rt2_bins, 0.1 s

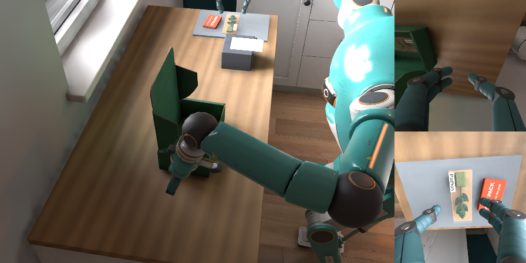R 499 -565 78, 0 1 -100, 100 -1 0, 72, tips 0 -45 146, 12 44 147, -12 44 147. L 536 378 152, 32 -20 -93, 11 98 -17, 29, tips 0 24 145, 12 -22 146, -12 -23 146. Base. Camera 363 1001 951, 13 -70 -71, -99 -17 -1

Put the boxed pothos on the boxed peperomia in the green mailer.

0 128 128 128 128 128 128 109 128 128 128 128 128 128 128 128 128 128 128 128 128 128 128 194 128 128 128 128 128 128 128 128 128 128 128 128
